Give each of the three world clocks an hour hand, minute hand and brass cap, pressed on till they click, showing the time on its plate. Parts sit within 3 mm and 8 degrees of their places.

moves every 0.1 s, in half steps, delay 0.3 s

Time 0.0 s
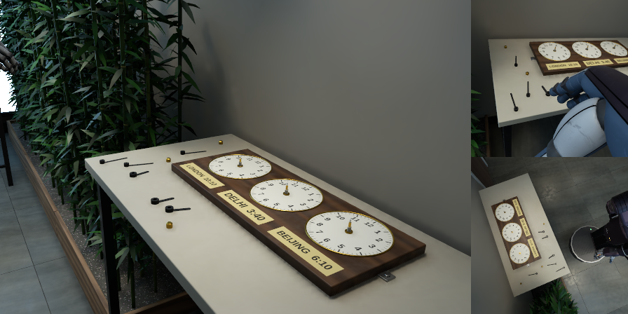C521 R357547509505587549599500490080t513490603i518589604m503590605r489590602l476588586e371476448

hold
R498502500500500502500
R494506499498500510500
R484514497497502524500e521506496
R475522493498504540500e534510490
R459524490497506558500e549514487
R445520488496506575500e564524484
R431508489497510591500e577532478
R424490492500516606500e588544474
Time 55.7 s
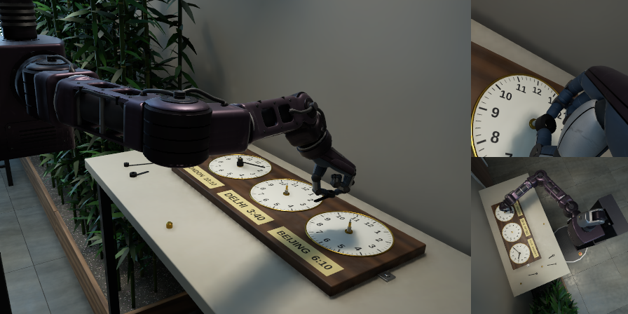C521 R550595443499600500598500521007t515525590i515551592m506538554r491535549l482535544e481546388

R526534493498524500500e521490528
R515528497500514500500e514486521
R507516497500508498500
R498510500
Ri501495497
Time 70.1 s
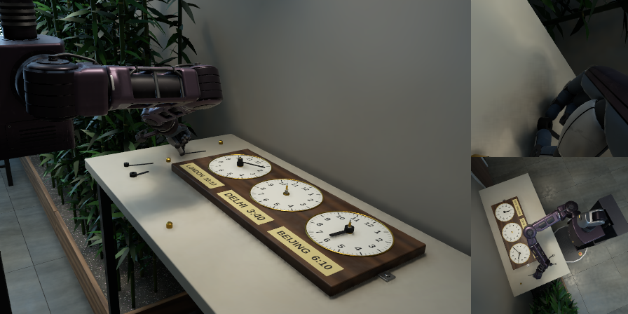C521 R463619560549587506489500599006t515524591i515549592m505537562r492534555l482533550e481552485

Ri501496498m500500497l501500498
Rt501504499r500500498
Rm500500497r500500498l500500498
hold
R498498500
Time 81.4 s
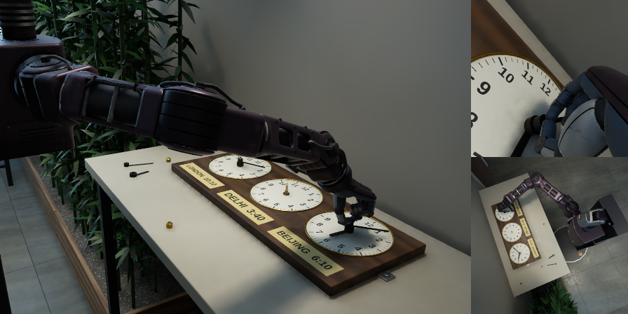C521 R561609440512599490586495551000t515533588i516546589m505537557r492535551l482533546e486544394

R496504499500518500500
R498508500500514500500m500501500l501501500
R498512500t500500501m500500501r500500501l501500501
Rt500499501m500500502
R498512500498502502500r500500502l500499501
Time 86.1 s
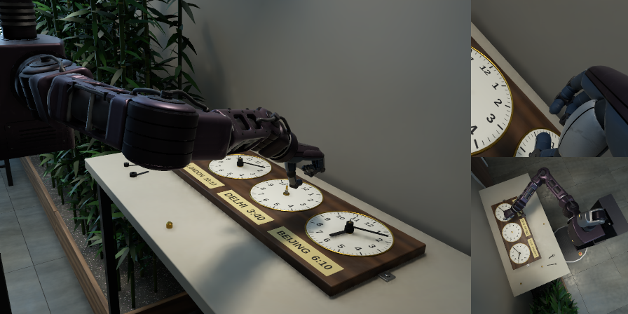C521 R538595460529595513571469564013t514521590i514557591m506536562r492534555l482532550e476545383

R431500564493464484500e517496516
R430502566490464486500e524498525
R433500565490464488500e527496528
R431500564488464488500
R428500566486464489500
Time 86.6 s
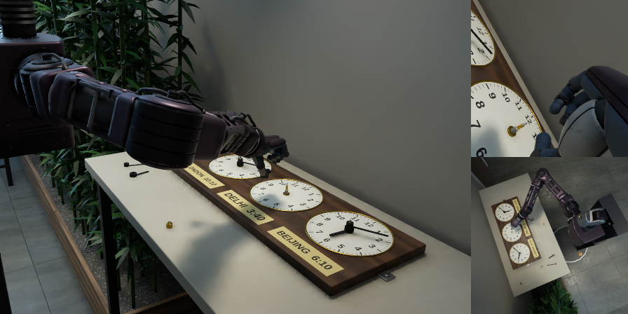C521 R521595475537590522542462583013t514521590i514557591m506536562r492533556l482532550e478545385

R430500566485464491500e537478554
R430500568483462491500
R430498566483464491500
R428500566485464493500
R428498566485464495500
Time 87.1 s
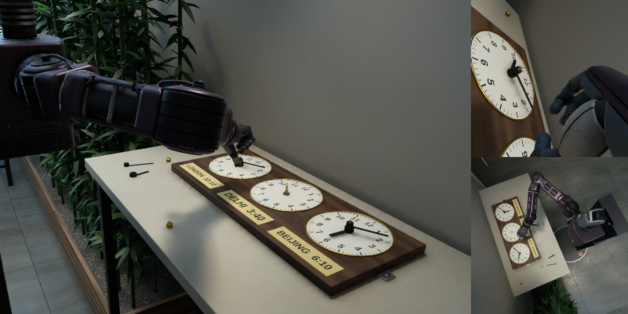C521 R504595492539589524510470595013t514521590i514557591m506536562r492533556l482532550e486543395

R431500564485464495500e526462590
R430500566487462495500e520454597
R428500566487462495500e514456598
R428498566489462496500e506460599
R428498566491462494500e497464599
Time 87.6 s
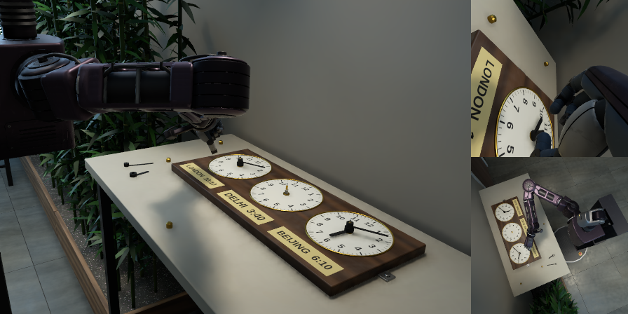C521 R486595508537590524478483596013t514521590i514557591m506536562r492533556l482532550e495535416

R429500564493460495500e489466600
R429504564495460493500e483470601
R429514564497462493500
R434522561500464492500
R443536552501468492500
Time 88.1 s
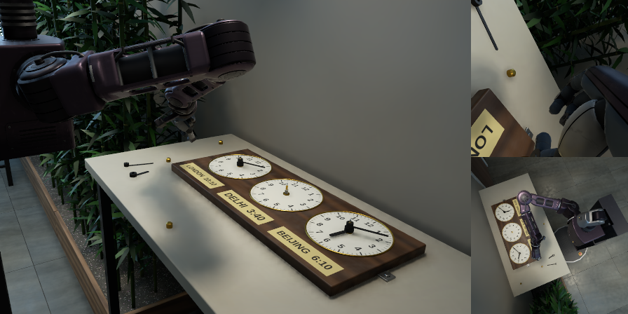C521 R468595525533590527446494584013t514521590i514557591m506536562r492533556l482532550e496525442

R453544542501474494500
R468546527503484496500
R483542515503492496500
R493532505
R496518501500498500500
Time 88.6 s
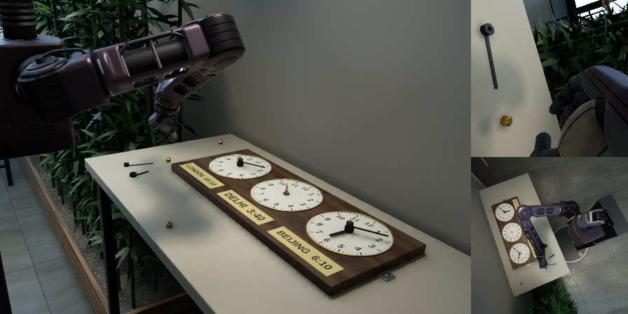C521 R454601538530589535425499566013t514521590i514557591m506536562r492533556l482532550e491526464

R496508499
hold
hold
hold
R501510504
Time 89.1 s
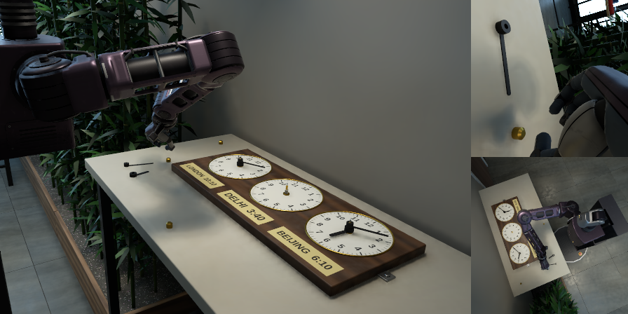C521 R451609541529588538421500561013t514521590i514557591m506536562r492533556l482532550e491533467

R505520507
R508534510
R510540510
R508536512
R506526509
R503516507
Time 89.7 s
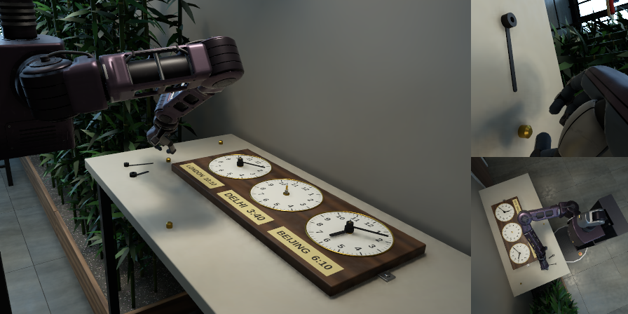C521 R452613542529588538421500561013t514521590i514557591m506536562r492533556l482532550e491537468

R503510505
R499506504
hold
hold
hold
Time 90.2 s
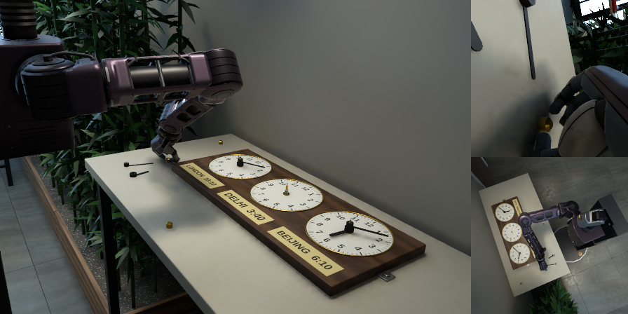C521 R454619544529588538421500561013t514521590i514557591m506536562r492533556l482532550e491542470

R498498500t501505500i501495500
hold
R498498500i501495500
Ri500495500
Rt500501500i500495500
R498500500t499497500i500495500
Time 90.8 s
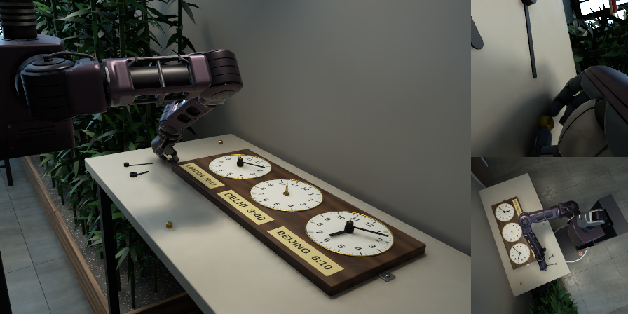C521 R454619544529588538421500561007t515525590i515553591m506536562r492533556l482532550e491542470

Rt500500499i500499499
Rt501504498i501498498m500500498r500500498l501501499
Rm500500497l501500498
Rt501505499i501497499r500500497l501500498
Rt500504499m500500497l500500498
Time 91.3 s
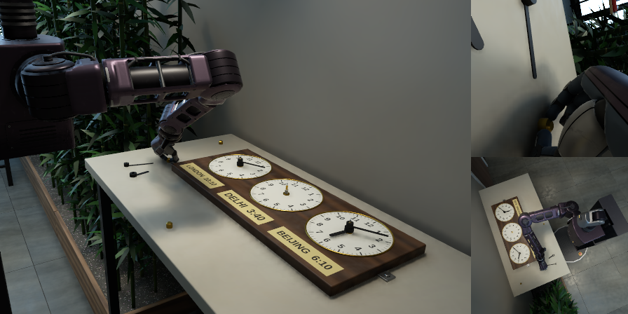C521 R454619544529588538421500561005t514524590i515549591m506536562r492533555l482532550e491542470

Ri500496499r500500498l500500498
Rt500504499m500500497r500500498l500500498
Rr500500498l500500498
hold
Ri501496498m500501498r499501498l500501499
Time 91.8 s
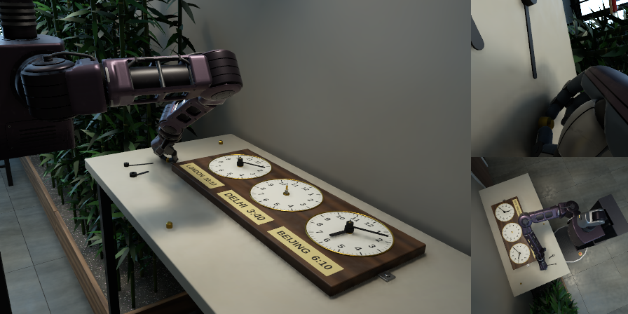C521 R454619544529588538421500561003t515527590i516549591m506536557r492533552l482533547e491542470

hold
R498492500
R498484500
R498468500
R496456499
R496440501
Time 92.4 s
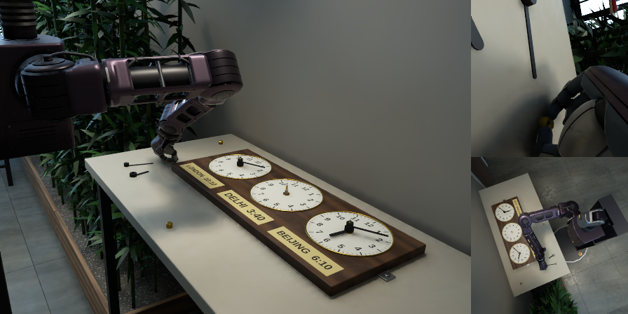C521 R454619544529588538421500561004t515527590i516548591m506537554r491534549l482534545e491542469

R498434502
R498436500
R498444500
R496462499
R498474502
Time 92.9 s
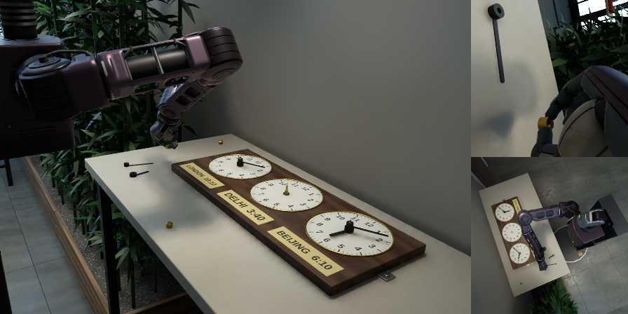C521 R454607544529588538421500561004t514527590i516548592m506537554r491534549l482534544e490530469

hold
hold
hold
R498498502
R499496504
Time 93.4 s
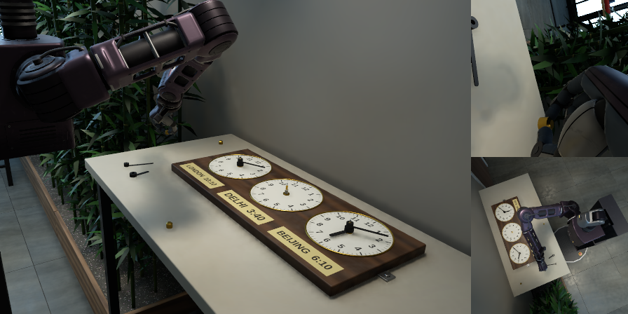C521 R454598544529588538421500561004t514527590i516548592m506537554r491534549l482534544e487519468

R498490512
R500484520500502500500
R503478527500506500500e485482515
R507474530500508500500e485482513
R512470531500508498500e484480511
R519470530500510498500e484480509
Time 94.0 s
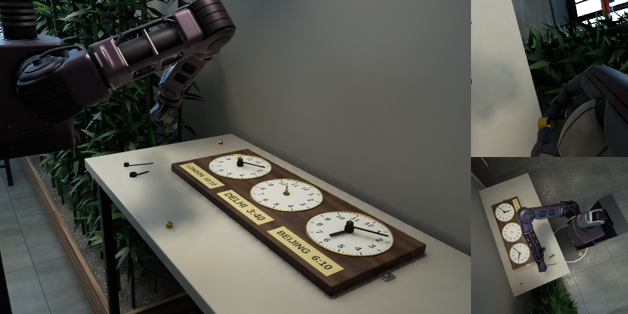C521 R454596546529588538421499562004t514527590i516548592m506537554r491534549l482534544e485517470

R525468527500512500500e491486502
R536466525500516500500e505500493
R554460525500520500500t502504498r500501499l500501499e529532477
R578458519500526500500e548564460
R603460505500530500500e554586449
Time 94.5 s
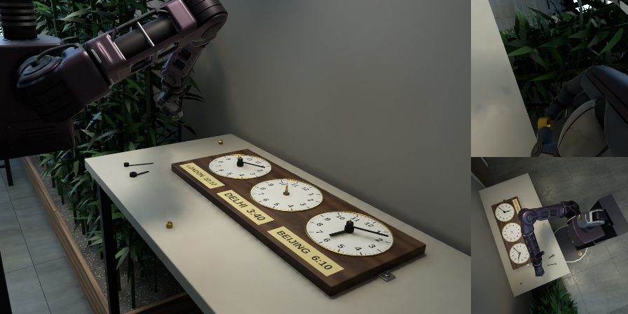C521 R458589553532588535427500568004t514527590i516548592m506537554r491534549l482534544e482512472

R624468489500536500500e549594444
R638480471500540498500e543606443
R643494452500542498500e534608439
R652506429500542498500e524604429
R659518404500544498500
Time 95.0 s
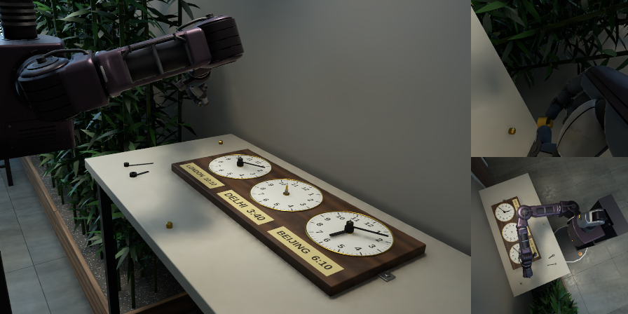C521 R481579556539588526445500583003t516527590i516548592m506537554r491535548l482535544e492528463

R659530380500544498500e505596411
R656536353500546498500e494608405
R647552326500546500500e481604395
R629552315500542498500e476572392
R606548308500536498500e468554390
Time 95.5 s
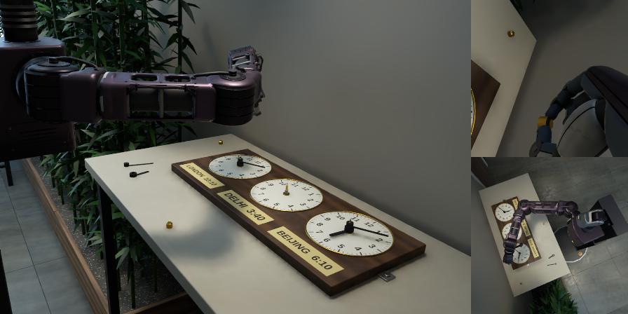C521 R520582536546588511478499598003t516527590i516548592m506537554r491535548l482535544e498552444

R585540309498532498500e463542395
R563532321498528498500e461528405
R545522336498524500500e461520417
R532514355500518500500e466508431
R522508376500514500500e468504441
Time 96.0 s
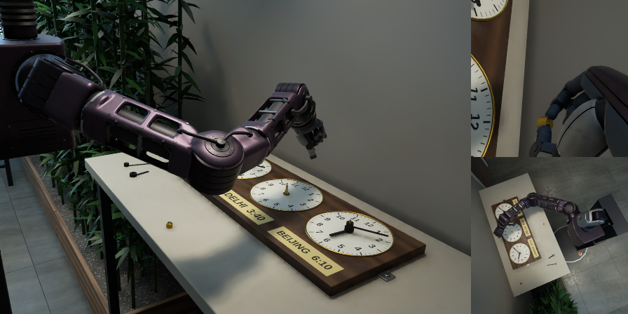C521 R550593493546589496510499599003t516527590i516548592m506537554r491535548l482535544e491570417

R514502395500512498500t499504499r500501500e473498450
R508498416498508500500e477496461
R504496436498506500500e483496472
R503498454e487498481
R501498472500504500500e492498488
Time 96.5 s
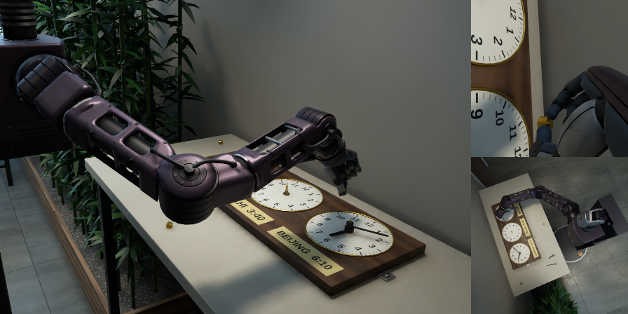C521 R560598454545589488527499596003t516527590i516548592m506537554r491535548l482535544e482573399

R498498487
hold
R498498502498500500500
hold
hold
